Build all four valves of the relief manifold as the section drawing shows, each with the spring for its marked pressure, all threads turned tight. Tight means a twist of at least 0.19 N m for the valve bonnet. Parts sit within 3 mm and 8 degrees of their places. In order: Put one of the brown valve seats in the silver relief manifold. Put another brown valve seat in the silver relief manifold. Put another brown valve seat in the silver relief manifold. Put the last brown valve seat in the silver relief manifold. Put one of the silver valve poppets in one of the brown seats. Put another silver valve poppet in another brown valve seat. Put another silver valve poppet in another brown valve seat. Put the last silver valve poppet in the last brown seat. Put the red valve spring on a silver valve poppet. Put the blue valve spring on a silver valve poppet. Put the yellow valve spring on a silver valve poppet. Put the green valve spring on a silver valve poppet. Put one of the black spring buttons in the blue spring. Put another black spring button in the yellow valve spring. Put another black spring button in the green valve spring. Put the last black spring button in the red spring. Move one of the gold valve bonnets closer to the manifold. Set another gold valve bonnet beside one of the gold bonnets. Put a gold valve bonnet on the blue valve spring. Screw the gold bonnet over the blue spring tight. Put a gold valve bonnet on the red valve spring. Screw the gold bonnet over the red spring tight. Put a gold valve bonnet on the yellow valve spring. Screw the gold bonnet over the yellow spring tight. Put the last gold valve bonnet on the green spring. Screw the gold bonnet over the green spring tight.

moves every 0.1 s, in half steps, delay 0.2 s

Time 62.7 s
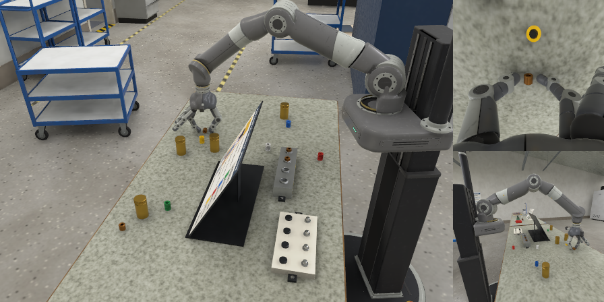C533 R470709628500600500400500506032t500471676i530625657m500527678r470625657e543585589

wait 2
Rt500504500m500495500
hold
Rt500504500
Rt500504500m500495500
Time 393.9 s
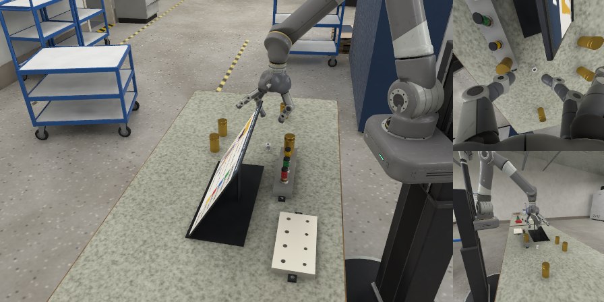C533 R537667576496600503416495554053t500461675i530624657m500537678r470625657e613536551

R432502520500464500500
R431508519500464500500e459542550
R431514519500464500500e457546549
R432520520501464498500
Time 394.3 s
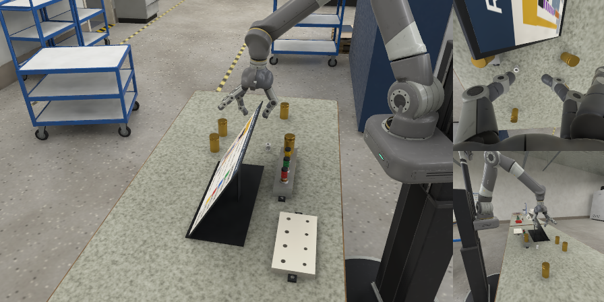C533 R520666581497600501403497525053t500461675i530624657m500537678r470625657e604543561

R430524517501464498500
R427530517500464500500
R423536520500464500500
R420540522501464498500
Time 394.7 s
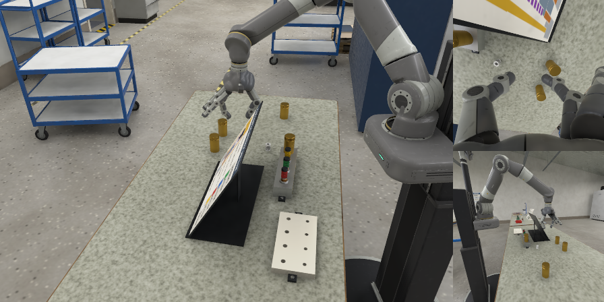C533 R506670585498600500400498500053t500461675i530624657m500537678r470625657e593554570

R423542520503468499500
R439540517502478501500
R458532512502486501500
R474522508
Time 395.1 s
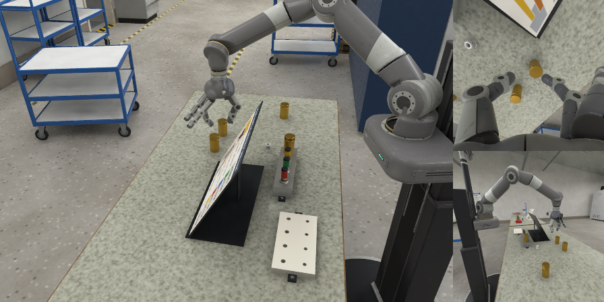C533 R487680590501600499404500471053t500461675i530624657m500537678r470625657e578570575

R486516504
R495510501
hold
R500502500
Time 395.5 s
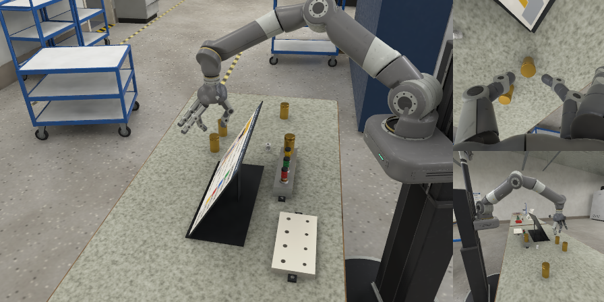C533 R482685591501600500405500467053t500461675i530624657m500537678r470625657e572578575

hold
hold
hold
R500500500500498500500
hold
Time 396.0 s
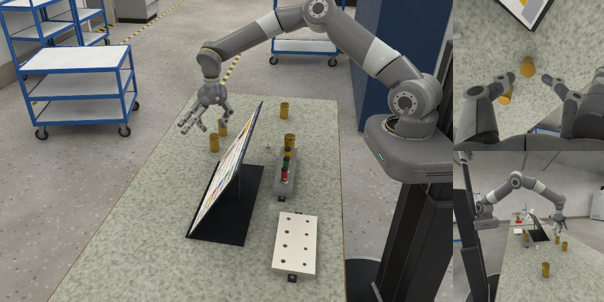C533 R482686591500600500405500468053t500461675i530624657m500537678r470625657e571578575

R500508500500500500500e500508507
R500518500
R501528503
R501534503
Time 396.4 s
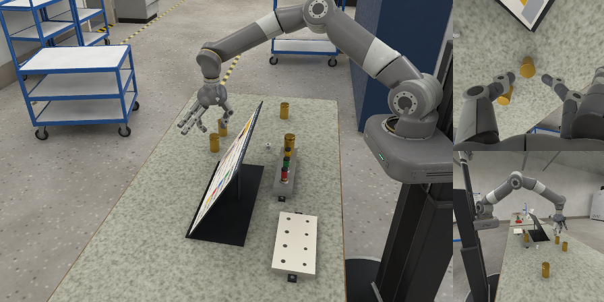C533 R482687591500600500406500467053t500461675i530624657m500537678r470625657e571579576

R499534502
R500532500
R500524500
R500516500
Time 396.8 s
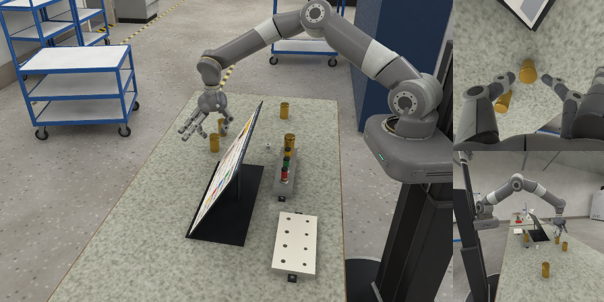C533 R482693592500600500406500467053t500461675i530624657m500537678r470625657e570582577

R501510498
hold
R500502500
hold
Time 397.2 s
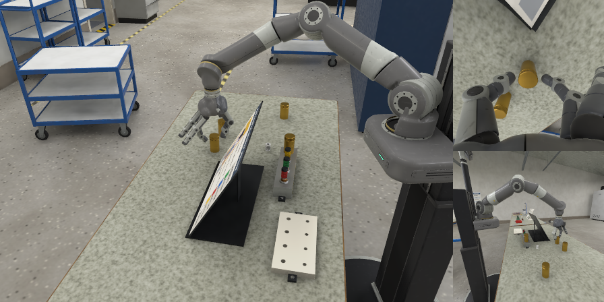C533 R482698592500600500406500467053t500461675i530624657m500537678r470625657e569584578

R500500500
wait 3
Rt500504501m500495500
hold
Rm500495500
Rt500505500m500495500
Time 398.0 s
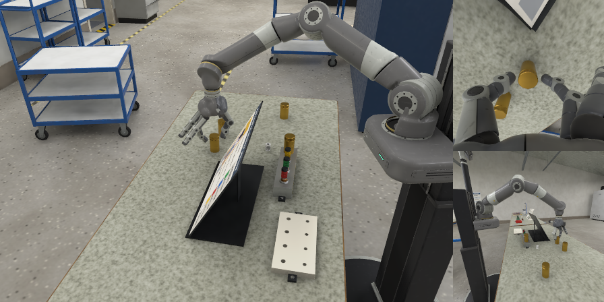C533 R482698592500600500406500467050t500462676i530624657m500535678r470625657e569584578

Rt500506500m500495500
Rt500506500m500495500
Rt500506500m500495500
Rt500500499m500494500
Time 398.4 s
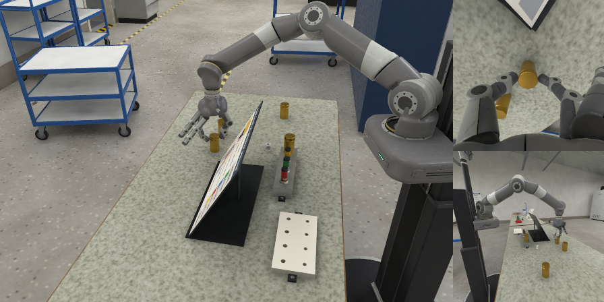C533 R482698592500600500406500467039t500467676i530624657m500529678r470625657e569584578

Rt500505498i500499501m500492498r500499501
Rt500511496i500494505m500484494r500496504
Rt500517495i500493506m500478491r500491507
Ri500493506m500479492r500491507
Ri500492506r500492506
Ri500492506m500479492r500492506
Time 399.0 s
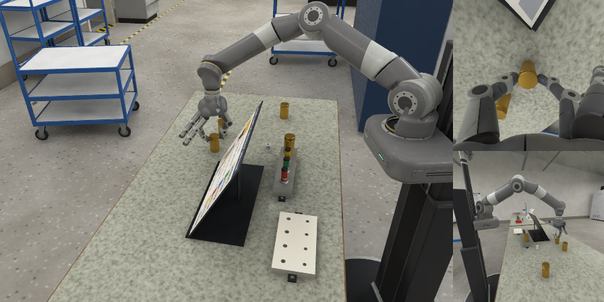C533 R482698592500600500406500467034t500469676i530620661m500526678r470621660e569584578

Ri500492506r500492505
Ri500492505r500492505
R500496500i500492505r500492505
R500494500i500495503r500492505
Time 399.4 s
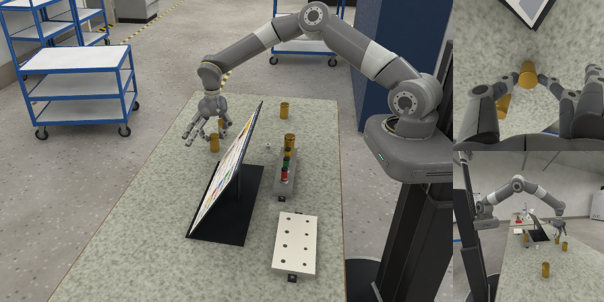C533 R482698592500600500406500467034t500470676i530612667m500526678r470611668e569584578

R500490500i500494503r500492504
R500484500
R501478498
R501474498i500496502m500478492r500496502
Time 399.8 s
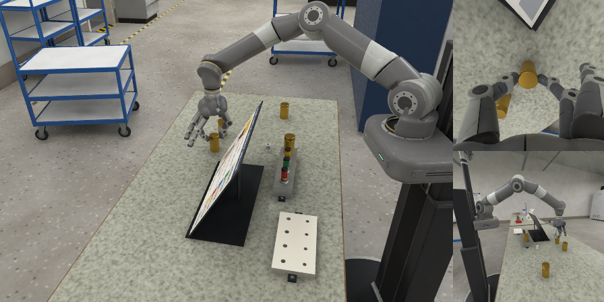C533 R482697592500600500406500467034t500470676i530604672m500527678r470601674e569584578

R500476500i500496502
R500480500
R500488500
Ri500498501
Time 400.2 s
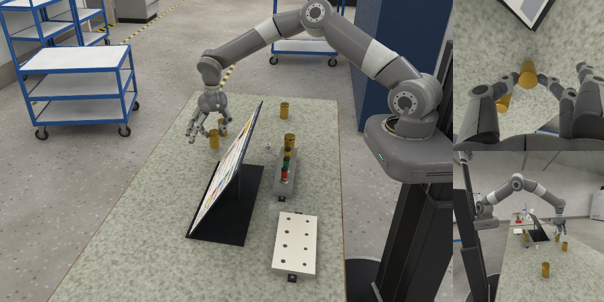C533 R482692592500600500406500467034t500470676i530599675m500527678r470596676e570581577

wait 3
R501496498
R503496499
hold
hold
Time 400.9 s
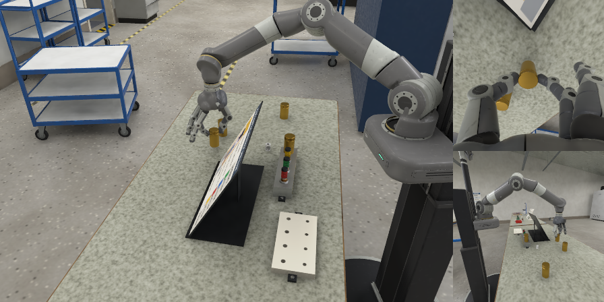C533 R482691592500600500406500467034t500470676i530596676m500527678r470595677e570581577

hold
R513494505
R528492512500498500500
R546486520500488500500e539476521
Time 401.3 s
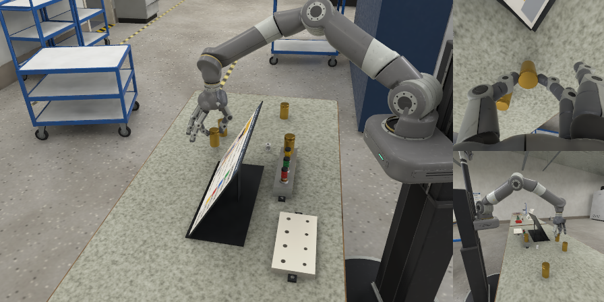C533 R482691592500600500406500467034t500470676i530596676m500527678r470595677e571581577

R560484524500476500500
R568482526500470500500
R565478524500466500500
R561476522498464499500
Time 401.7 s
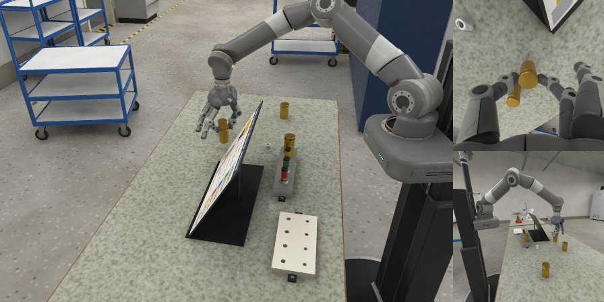C533 R493689596500600500411500455034t500470676i530596676m500527678r470595677e578575581

R560476521498466499500
R558474520501466498500
R556472519501466498500
R555472516498466499500e550478509
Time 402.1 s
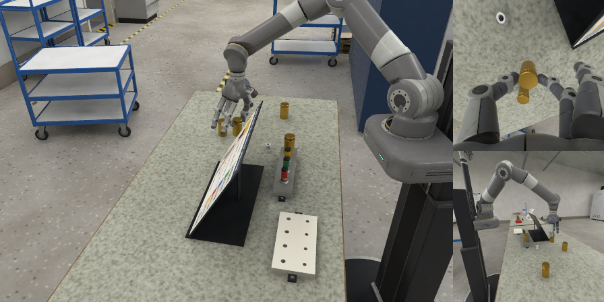C533 R507684602499600500426500433034t500470676i530596676m500527678r470595677e591568584

R555472514498464499500e552480507
R554470511501464498500e549476499
R554468504501466498500
R554468495500466500500
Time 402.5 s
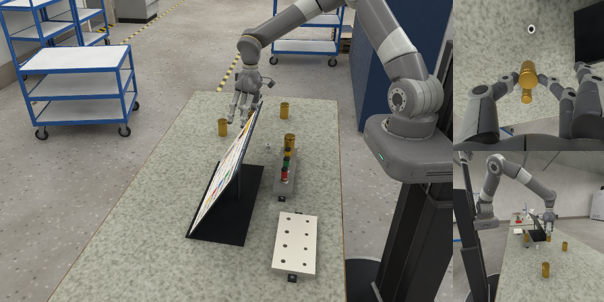C533 R518679605499600500444500417034t500470676i530596676m500527678r470595677e602562585

R553470485498466499500
R550472474499466497500
R544472461501466498500
R537476450500466500500
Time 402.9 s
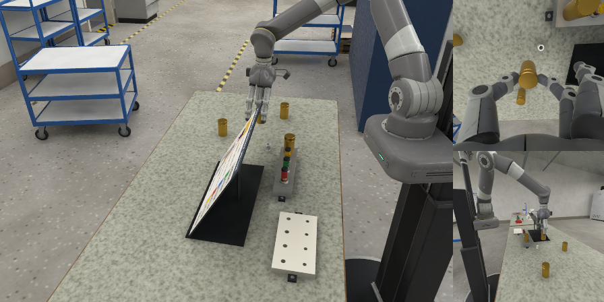C533 R531672603500600500472500404034t500470676i530596676m500526678r470595677e613555582

R532480442498466499500
R524484435498466499500
R519486428498464499500e519480476
R514488420498464499500e516482477
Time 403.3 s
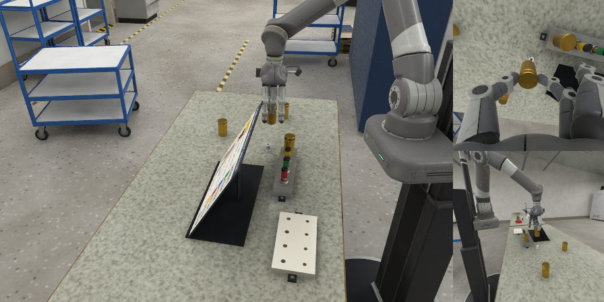C533 R538668594499600501495501400034t500470676i530596676m500527678r470595677e622548576

R512490417498466499500e509482473
R508492407500466500500e503482472
R505492401500466500500e499484474
R505494396498470499500
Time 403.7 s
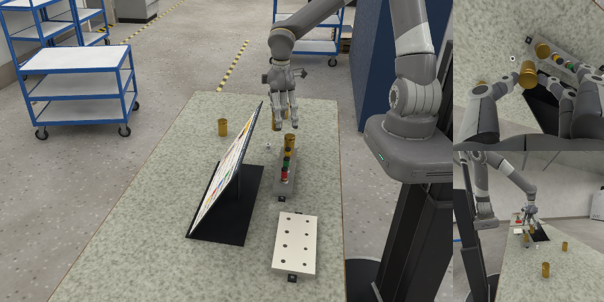C533 R542665574500600500526500403034t500470676i530596676m500527678r470595677e625543569

R501496396498472499500
R498498397498476499500
R498500397498480499500
R497500398498484499500
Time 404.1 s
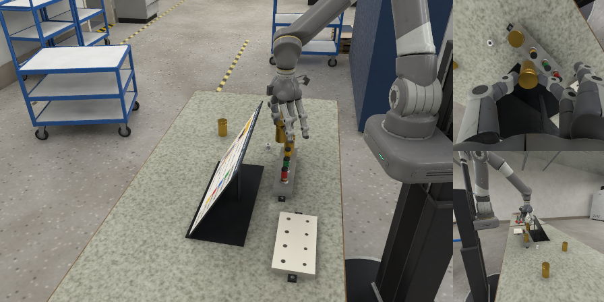C533 R543664554500600501546501411034t500470676i530596676m500527678r470595677e624539563

R496500405497486501500
R497502422497490501500
R497502442
R496500463500498500500
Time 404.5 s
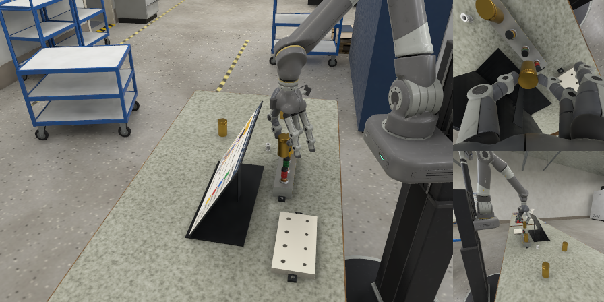C533 R543665529500600500558500419034t500470676i530596676m500527678r470595677e618537558

R498500476
R499500486
R500500493
R498500499497500501500
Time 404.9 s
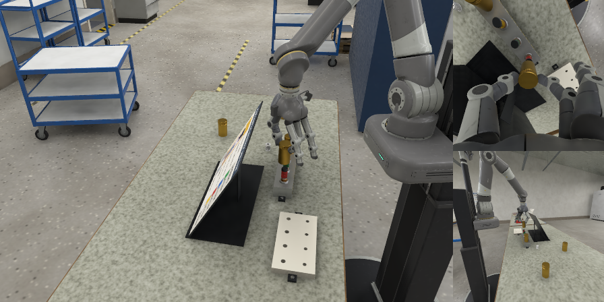C533 R542666521500600501559501420034t500470676i530596676m500527678r470595677e614537555

hold
hold
hold
R503504502
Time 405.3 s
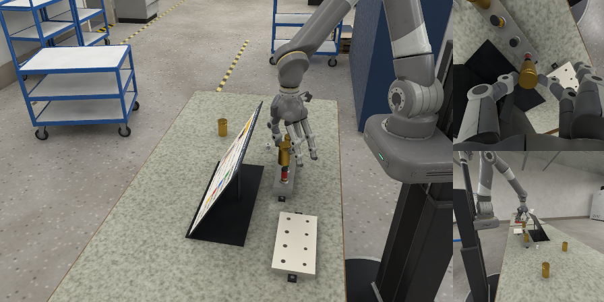C533 R542666521500600500559500420034t500470676i530596676m500527678r470595677e613537555

R508512507
R508518510
R506520506
R503518502
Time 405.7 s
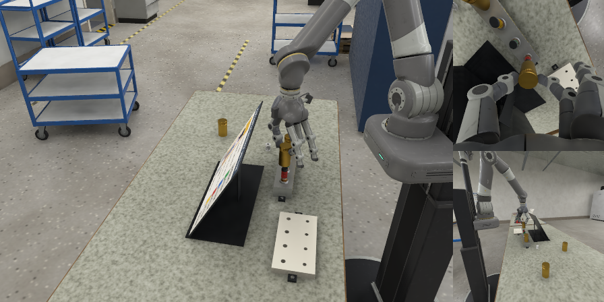C533 R543668522500600500559500419034t500470676i530596676m500527678r470595677e613538556

R502514501
R500514500
R500518500
R500526500
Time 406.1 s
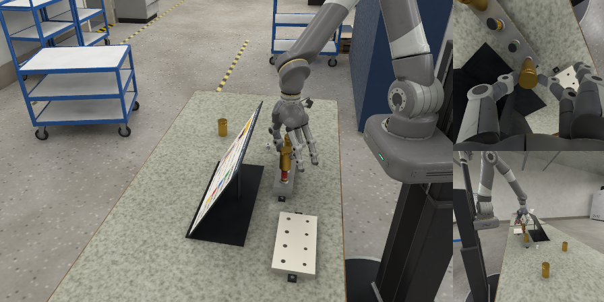C533 R544673522500600500559500420034t500470676i530596676m500527678r470595677e611539557

R500530500
R500530500
R500528500
R502524501
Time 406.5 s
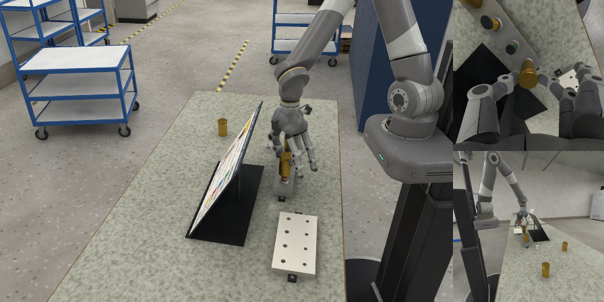C533 R543679522500600500559500419034t500470676i530596676m500527678r470595677e606541558

R501518498
R500510500
R500506500
R500504500
